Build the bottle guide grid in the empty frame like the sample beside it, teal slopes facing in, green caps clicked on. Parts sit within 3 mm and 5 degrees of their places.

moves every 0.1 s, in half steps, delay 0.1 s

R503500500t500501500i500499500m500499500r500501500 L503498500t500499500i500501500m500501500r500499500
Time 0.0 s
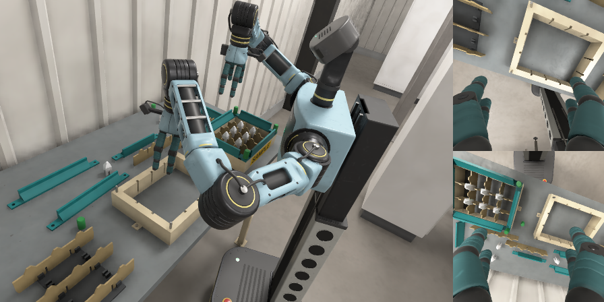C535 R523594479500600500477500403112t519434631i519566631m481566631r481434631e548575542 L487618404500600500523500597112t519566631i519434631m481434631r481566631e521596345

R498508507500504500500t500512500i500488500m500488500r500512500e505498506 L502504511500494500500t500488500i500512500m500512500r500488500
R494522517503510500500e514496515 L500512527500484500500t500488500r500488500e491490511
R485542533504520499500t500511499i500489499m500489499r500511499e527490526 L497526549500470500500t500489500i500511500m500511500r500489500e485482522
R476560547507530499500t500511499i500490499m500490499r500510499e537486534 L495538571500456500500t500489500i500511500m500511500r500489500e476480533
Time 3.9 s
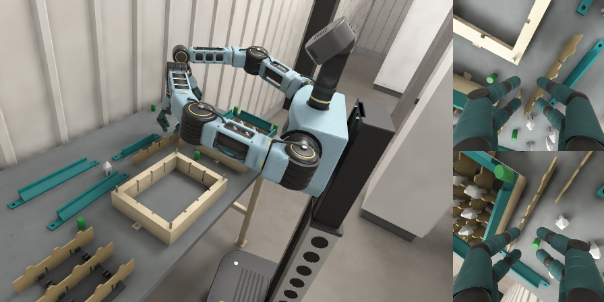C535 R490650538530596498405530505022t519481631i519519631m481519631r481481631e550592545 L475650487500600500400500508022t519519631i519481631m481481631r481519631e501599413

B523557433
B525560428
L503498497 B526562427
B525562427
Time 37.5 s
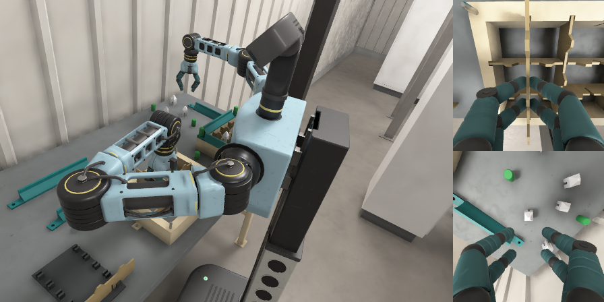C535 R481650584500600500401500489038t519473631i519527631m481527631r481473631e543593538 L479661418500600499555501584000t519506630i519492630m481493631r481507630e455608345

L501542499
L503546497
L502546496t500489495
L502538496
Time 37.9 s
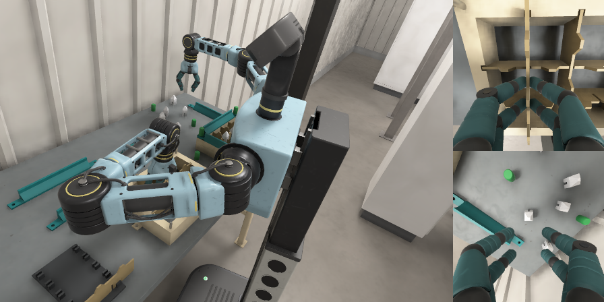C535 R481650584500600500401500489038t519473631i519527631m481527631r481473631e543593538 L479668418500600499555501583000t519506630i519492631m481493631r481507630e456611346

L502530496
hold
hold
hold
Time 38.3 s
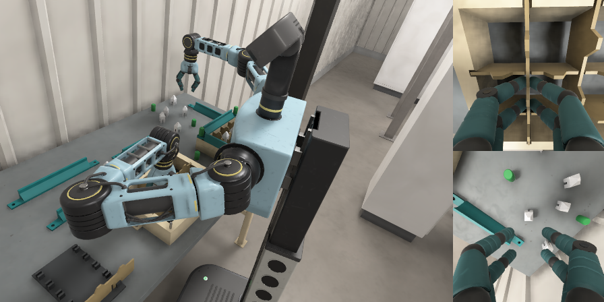C535 R481650584500600500401500489038t519473631i519527631m481527631r481473631e543593538 L479674418500600499555501583000t519507630i519492630m481493631r481507630e456614345

L501500499
hold
Lt500492497i500514493m500514493r500487494
Lt500497499i500505498m500505498r500495498
Lt500501500i500499500m500499500r500501500
L500500497t500503500i500497500m500497500r500503500
Lt500505500i500495500m500495500r500505500
Lt500506500i500494500m500495500r500506500
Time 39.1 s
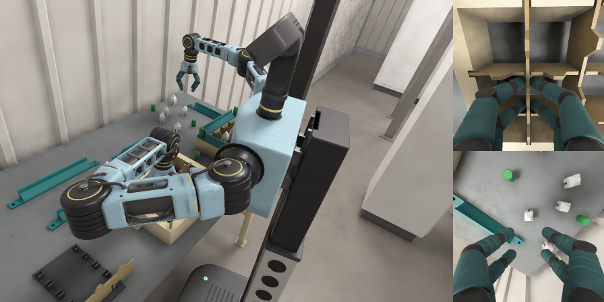C535 R481650584500600500401500489038t519473631i519527631m481527631r481473631e543593538 L479674418500600499555501583003t519509631i519490631m481491631r481509631e456614345

Li500497500r500504500
hold
hold
L501496499
L501492499
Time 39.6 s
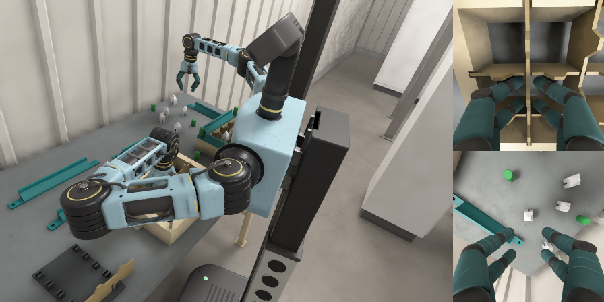C535 R481650584500600500401500489038t519473631i519527631m481527631r481473631e543593538 L479674418500600499555501583013t519514631i519485631m481486631r481514631e456614345

L501484499
L502474496
L500456494500498500500
L493440487500492500500t500505500i500495500m500495500r500505500
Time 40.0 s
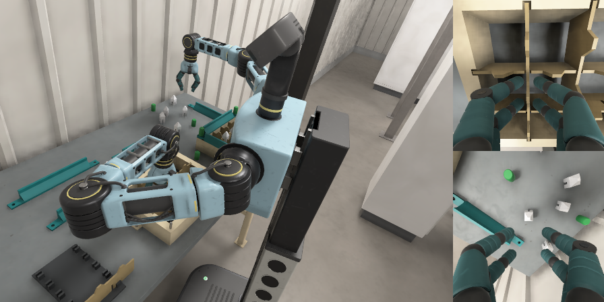C535 R481650584500600500401500489038t519473631i519527631m481527631r481473631e543593538 L479671418500600499555501583013t519514631i519485631m481486631r481514631e456613345

L473444462500476500500
L452456433500456500500i500496500
L440476409500442500500t500501500
L437488397500436500500
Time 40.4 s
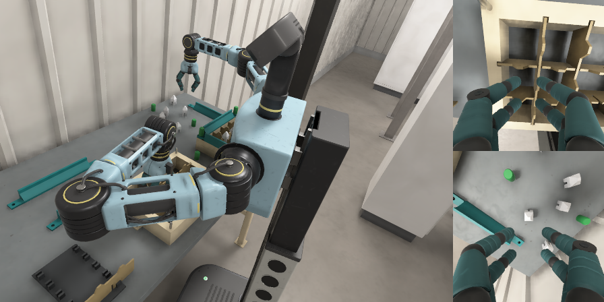C535 R481650584500600500401500489038t519473631i519527631m481527631r481473631e543593538 L475662413500600499544501590022t519519631i519481631m481481631r481519631e457609338

L443496392499434499500
L448498388497434500500
L453500385499434501500
L459500382499434501500
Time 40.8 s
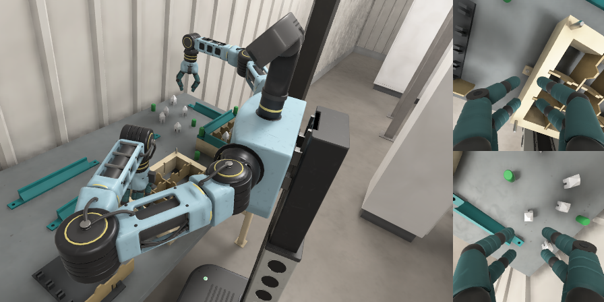C535 R481650583500600500401500489038t519473631i519527631m481527631r481473631e543593538 L465661395501600500507500600022t519519631i519481631m481481631r481519631e468607318

L468500380499434501500
L475500379499434501500
L482502378499434501500
L486500376500434500500
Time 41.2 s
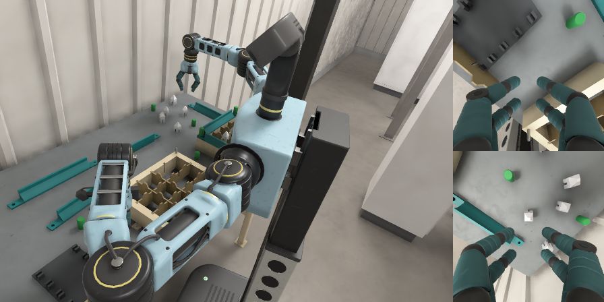C535 R481650583500600500401500489038t519473631i519527631m481527631r481473631e542593538 L458661374500600500467500595022t519519631i519481631m481481631r481519631e485604302

L492500377497434500500e608484454
L499502378497436500500e606488464
L505506391497442500500e594494475
L508508405500450500500
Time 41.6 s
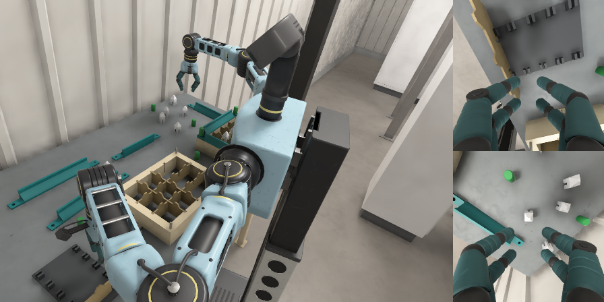C535 R481650583500600500401500489038t519473631i519527631m481527631r481473631e542594538 L457661353500600500433500574022t519519631i519481631m481481631r481519631e505600294

L510514431500464500500
L509516454499476501500
L505512476497488500500
hold
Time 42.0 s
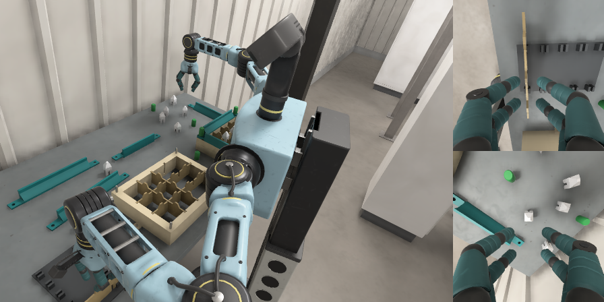C535 R481650583500600500401500489038t519473631i519527631m481527631r481473631e542594538 L458663339500600501417500556022t519519631i519481631m481481631r481519631e518599292

hold
hold
hold
hold
hold
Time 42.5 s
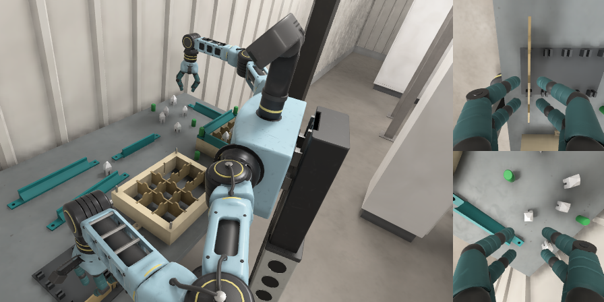C535 R481650583500600500401500489038t519473631i519527631m481527631r481473631e542594538 L458664338500600500416500554022t519519631i519481631m481481631r481519631e518599292

L501500501
hold
hold
hold
L501512499501498501500
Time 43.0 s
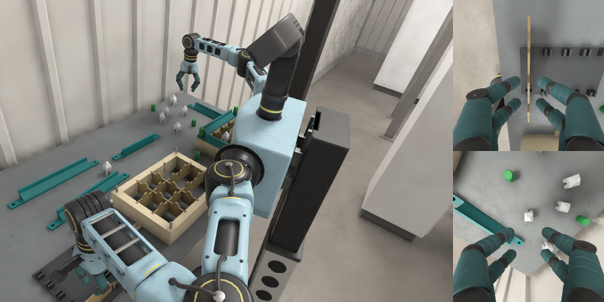C535 R481650583500600500401500489038t519473631i519527631m481527631r481473631e542594538 L458664339500600500416500554022t519519631i519481631m481481631r481519631e518599292

L500526497
L500542497
L501548499t500495500i500505500m500505500r500495500
L503548500
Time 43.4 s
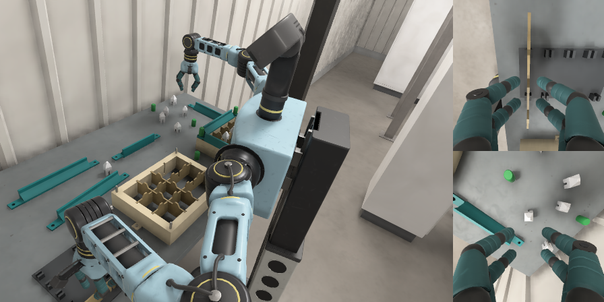C535 R481650583500600500401500489038t519473631i519527631m481527631r481473631e542594538 L458669338500600500415500553022t519519631i519481631m481481631r481519631e517599292

L503538500t500495500m500505500
L503524500t500495500i500505500m500505500r500495500
Lt500495500m500505500r500495500
Lt500495500i500505500m500505500r500495500
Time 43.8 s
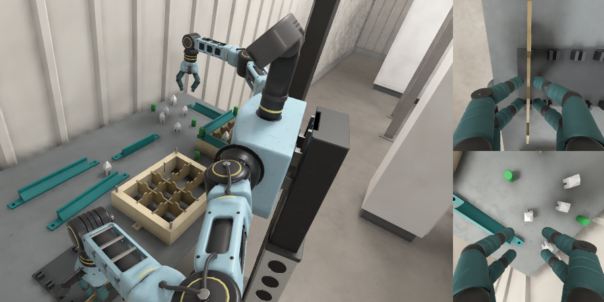C535 R480650583500600500401500489038t519473631i519527631m481527631r481473631e542594538 L458675339500600500415500553009t519512631i519487631m481487631r481513631e515599292

Lt500495500i500505500m500505500r500495500
Lt500495500i500505500m500505500r500495500
L501498499t500501500i500505500m500503500r500495500
L501488499t500497498i500504498m500505498r500496498
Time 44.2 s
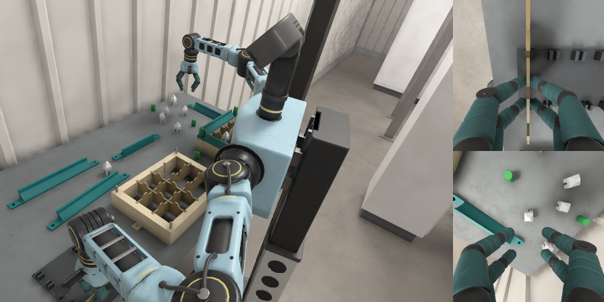C535 R481650583500600500401500489038t519473631i519527631m481527631r481473631e542594538 L458675339500600500415500553001t519508632i519491632m481491632r481509631e515599292

L501474499t500492496i500511494m500512494r500490494
L501450499t500487494i500517491m500518490r500483491
L500428506500502500500t500487494i500518490m500519490r500482490e511506498
L496410528500510500500
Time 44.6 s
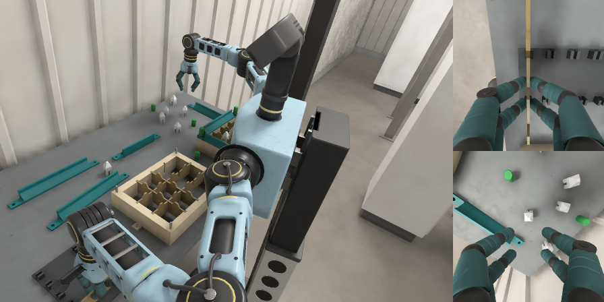C535 R480650583500600500401500489038t519473631i519527631m481527631r481473631e542594538 L458670339500600500415500553000t519507631i519492631m481493631r481508631e516598292

L491404555500522500500
L487416586500534500500
L486434608501542499500
L491456623501546499500
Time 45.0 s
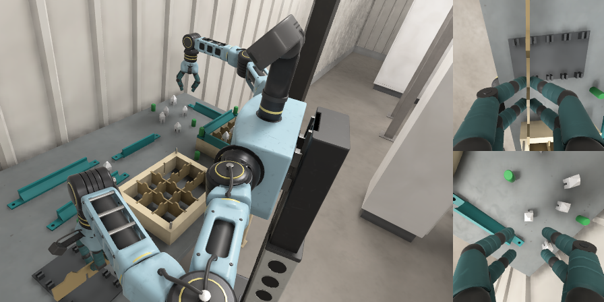C535 R481650583500600500401500489038t519473631i519527631m481527631r481473631e542594538 L456654349499600500423499564000t519507630i519492631m481493631r481507630e511600292

L498470630501548499500
L506484633500550500500e369508565
L515490634500550500500e371504579
L523496634500552500500e381502589
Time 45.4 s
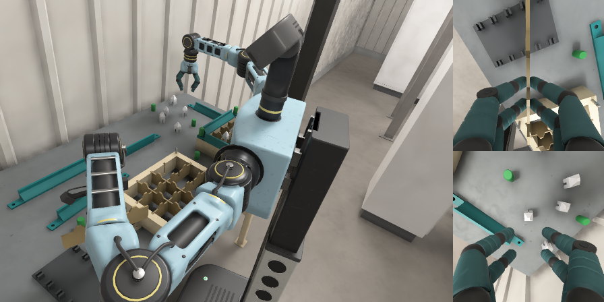C535 R480650583500600500401500489038t519473631i519527631m481527631r481473631e542594538 L455649371500600500445500584000t519507630i519492631m481493631r481507630e489602300

L531498633501550499500
L539500630501550499500
L545500628501550499500
L552500624503552500500
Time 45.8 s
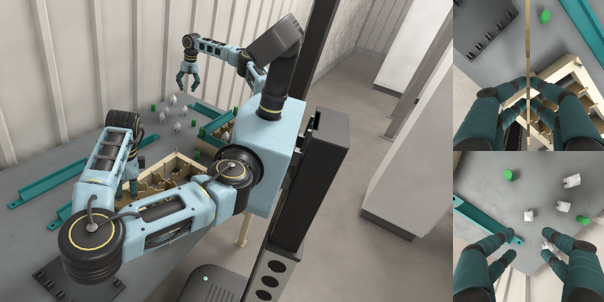C535 R480650584500600500401500489038t519473631i519527631m481527631r481473631e543594538 L460649395500600499473501596000t519507630i519492631m481493631r481507630e469603317

L559500620503552500500
L568500617503550500500e451494630
L574500614503550500500
L578502610501550499500
